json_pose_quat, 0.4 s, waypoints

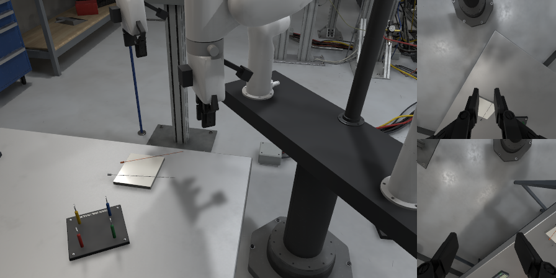R 546 -309 178, 0 0 -100, 0 100 0, 89. L 521 63 140, 0 1 -100, 16 99 1, 26. Camera 857 659 553, -41 -71 -58, -87 50 0
{"right": {"position": [0.546, -0.309, 0.178], "rotation": [0.001, 0.001, 1.000, 0.000], "gripper": 0.089}, "left": {"position": [0.521, 0.063, 0.140], "rotation": [0.001, -0.082, -0.997, -0.005], "gripper": 0.026}}

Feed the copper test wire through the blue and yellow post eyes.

{"right": {"rotation": [0.000, 0.001, 1.000, 0.000]}, "left": {"position": [0.562, 0.008, 0.071], "rotation": [0.000, -0.112, -0.994, 0.000], "gripper": 0.025}}
